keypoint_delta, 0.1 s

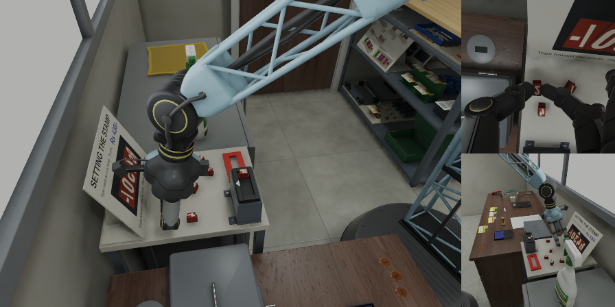R -138 540 403, -23 97 -1, -20 -4 98, 8, tips 0 -18 175, 30 105 172, 0 13 177, -30 100 174. Camera 598, 0 68 73, 100 1 0

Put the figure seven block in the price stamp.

R501501499499499509503500492t500507498i500498501m500490496r500498501
